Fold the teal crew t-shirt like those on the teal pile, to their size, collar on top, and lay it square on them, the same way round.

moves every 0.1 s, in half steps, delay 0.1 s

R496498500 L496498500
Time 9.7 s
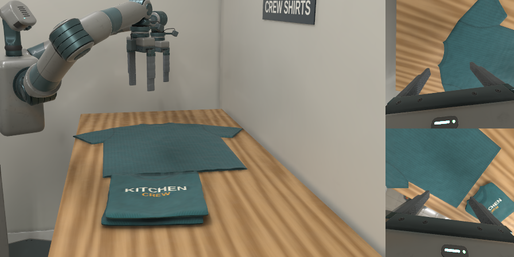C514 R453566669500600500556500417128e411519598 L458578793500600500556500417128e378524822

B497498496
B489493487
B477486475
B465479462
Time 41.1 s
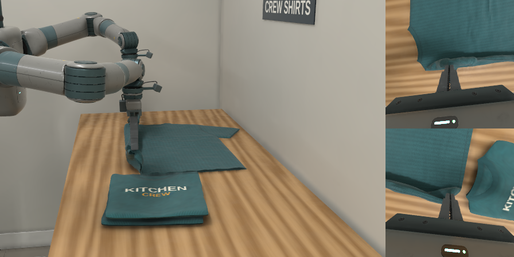C514 R449614640500600500518500402003e429542558 L435599757505600501519500402003e378517822

R455498492e493496489 B517501500
R457498492 B515500500
R457498492 B515500500
R459498492 B514500500
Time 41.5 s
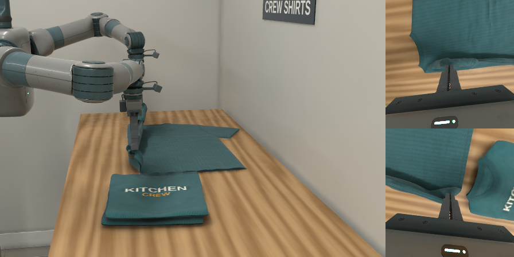C514 R449614641500600500518500402003e434542557 L441599759505600501519500402003e384518823

R461498492 B514500500
R464500495 B513500500
R464498495 B512500500
R469500493 B511501500
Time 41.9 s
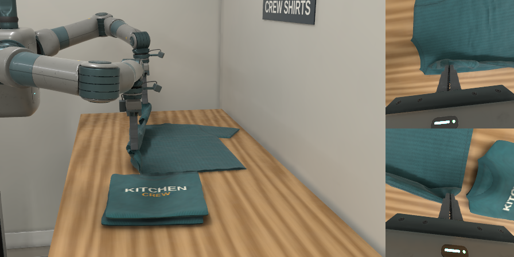C514 R449614641500600500519500402003e438542556 L447599760505600501519500402003e390518824

R471498493 B510500501
R472498493 B509500500
R476498496 B507500500
R478498496 B506500500
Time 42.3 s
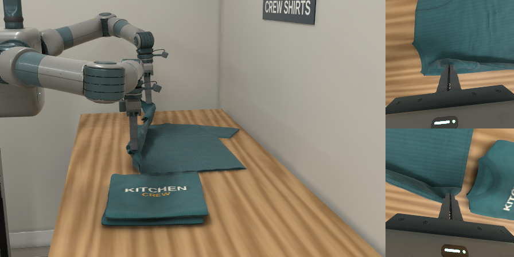C514 R449614641500600500518500402003e442542556 L450599760505600501519500402003e394518825

R482498498 B505500500
R484498498 B504500500
B503500500
R492498497
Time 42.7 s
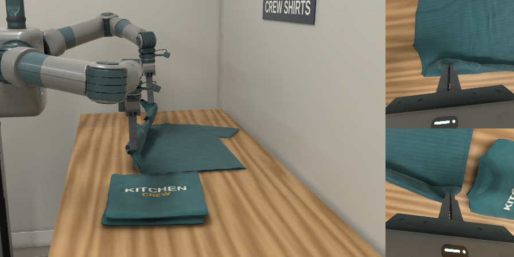C514 R448614641500600500519500402003e443542556 L452599761505600501519500402003e396518826

R494498497
hold
hold
hold
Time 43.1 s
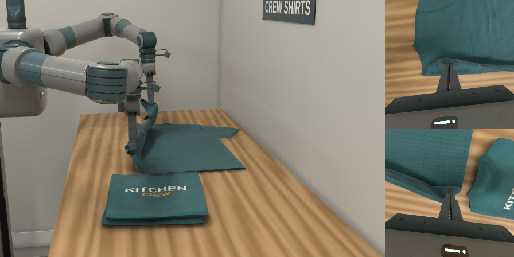C514 R448614640500600500519500402003e443543556 L452599761505600501519500402003e396518826

hold
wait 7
L482492496500500502500
R496500500500500502500 L468488495499500506500
R496502500500500504500 L451482491499500508500
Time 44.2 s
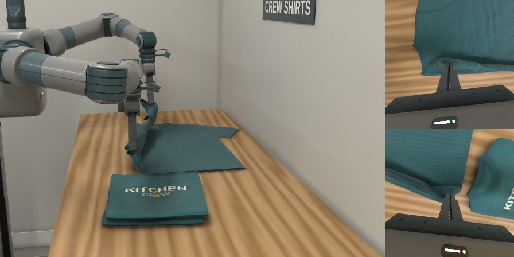C514 R448614640500600500519500402003e443543556 L452599761505600501519500402003e396518826

R494504499 L439482490497500512500
R494504499497500506500 L431484489497500514500
R494504499497500506500 L425488489496500516500
R496506500497500506500 L421490488496500516500e485494507
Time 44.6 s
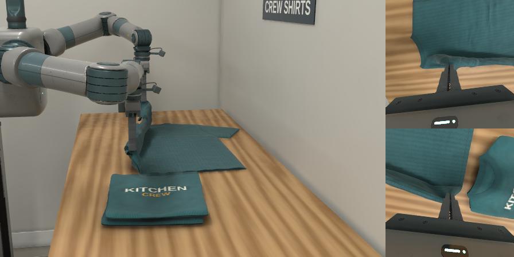C514 R447615640498600500519500402003e443543556 L443596759499600500519500402003e394517827

R496506500499500506500 L417494486496500516500
R494506497499500506500 L415498484496500516500
R494506497499500506500 L415502484496500516500
R494506497499500508500 L415510484497500514500
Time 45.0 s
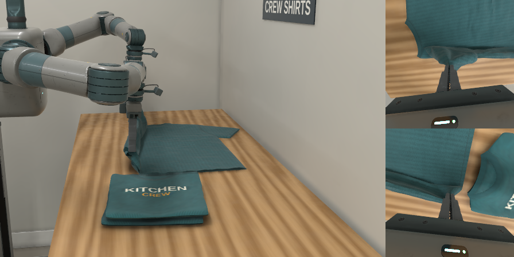C514 R447616640494600499519500402003e444544556 L431596757492600498519500402003e391517829

R494506499497500508500 L417520486499500512500
R494506499 L421528486499500512500e493514507
R494506499497500506500 L425536487499500510500e493516509
R494504499499500506500 L431538487497500510500e495518506
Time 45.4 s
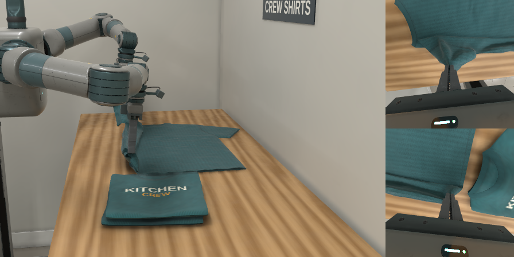C514 R446617640490600498518500402003e444544557 L419599755485599497519500402003e389519830

R496504500499500506500 L437542488497500508500
R496504500 L445540491497500508500
R496504500500500504500 L453538491
L466526495500500504500
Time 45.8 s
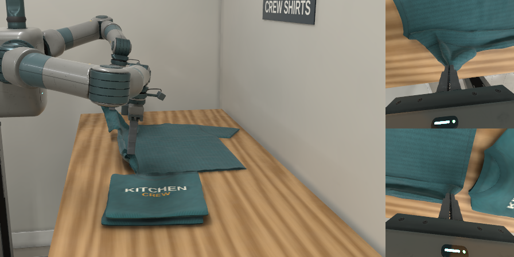C514 R446618640488599498518500402003e445545557 L409605753481598496519500402003e388521832

hold
hold
hold
hold
hold
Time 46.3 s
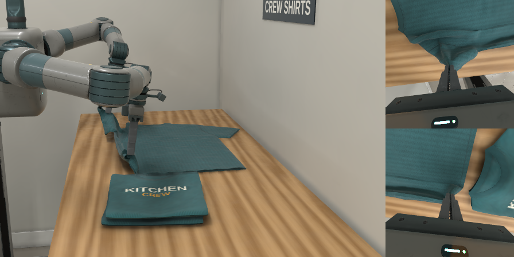C514 R445618640486599498518500402003e445545558 L406608753480598496519500402003e388524832

hold
R504498500500500504500 L510506501500500502500
R510500501499500508500 L520514504500500504500
R516502502497500512500 L533522507499500506500
R520504504497500514500 L541526510497500506500
R522504504496500516500 L547528513497500506500
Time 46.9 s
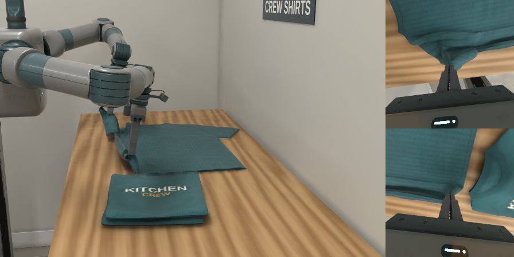C514 R447618640483599497518500402003e445546558 L409610753478597496519500402003e389525831

R522504504496500518500 L551526513497500506500
R524506504496500520500 L557524513499500508500e534510479
R526506504496500520500 L563520514499500510500
R528508505496498522500 L569516515499500514500
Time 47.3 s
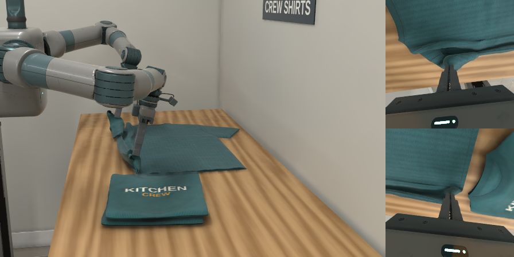C514 R450619641476597495518500402003e447547562 L415613755475597495519500402003e392528830

R528508503496498522500 L573514515496500516500
R528508505496500524500 L577512515496500516500
R528508505494500524500 L579510516496500516500
R528508505494500524500 L581510516496500516500e561514454
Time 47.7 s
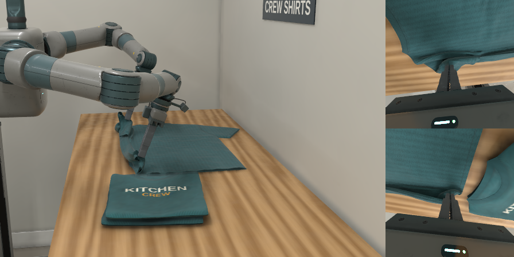C514 R455621641463593493519500402003e451549567 L428617758466594493519500402003e399530826

R528510505496500524500 L581510516496500516500
R526510506496500524500 L581510516496500518500
R524510504496500522500e522514548 L579512516498500518500
R522510506496500522500e525514557 L575514515498502518500
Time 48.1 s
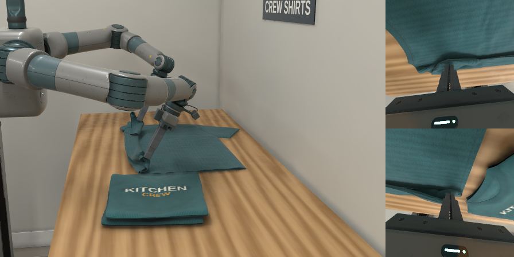C514 R459622642451587491519500402003e454551573 L440618760458590491519499402003e407532819

R522510504496500522500 L573516515498502516500
R520510504496500522500 L569518513496500516500
R520508504496500520500e519508552 L565518512496500516500
R516508504496500518500e521504554 L559518510496500516500
